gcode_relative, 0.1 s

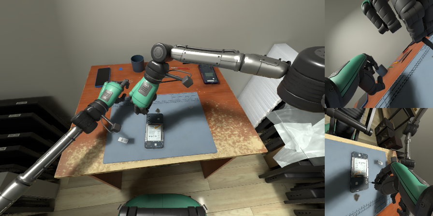R 457 63 841, 23 9 -97, -80 59 -14, 1, tips 13 35 124, 21 50 123, 4 52 123, -9 33 67, -19 34 62. L 574 161 824, 74 -24 -63, -53 37 -76, 11, tips 17 -29 106, 18 -65 108, 7 -44 74, -10 -40 66, -21 -39 60. Base. Head 0 44. Camera 147 0 1259, 60 0 -80, 0 -100 0

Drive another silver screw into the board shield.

T1 G91 G1 X-0.2 Y0.7 Z-0.1 A0.0 B0.0 C-2.8 S0.0
T2 G91 G1 X0.0 Y0.0 Z0.0 A0.0 B0.0 C0.0 S11.1
